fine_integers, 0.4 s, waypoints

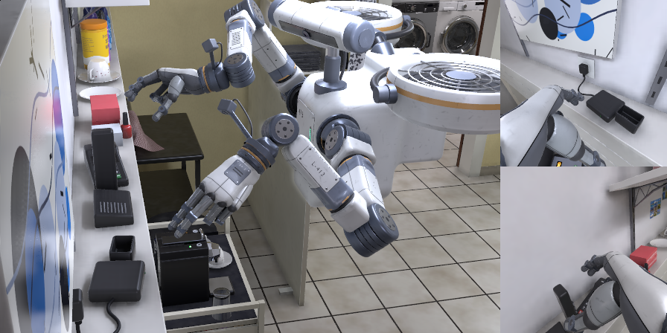R 495 64 205, 77 29 -58, 49 -83 24, 82, tips 15 -2 125, 23 95 125, 6 96 125, -10 40 66, -21 39 60. L 443 408 112, 52 -22 -83, -56 -82 -13, 96, tips 15 12 123, 23 -106 124, 6 -106 125, -10 -40 66, -21 -39 60. Camera 581 1404 684, -21 -88 -43, -97 23 2
49481,6439,20541,-26149,-8936,-14344,8222,1497,-180,12464,2349,9516,12546,604,9569,12535,-974,3978,6629,-2148,3895,5994,44287,40764,11175,28051,-9229,9036,9600,1506,1228,12299,2325,-10554,12429,594,-10615,12531,-976,-3981,6613,-2148,-3897,5993

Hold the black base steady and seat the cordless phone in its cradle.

53998,6986,20092,-24704,-2602,-18545,8225,1501,-139,12481,2415,9531,12587,605,9550,12535,-979,3981,6610,-2130,3896,5990,50852,44428,8272,28134,-3263,11936,9600,1500,1195,12310,2312,-10563,12425,599,-10616,12531,-978,-3986,6594,-2132,-3897,5989
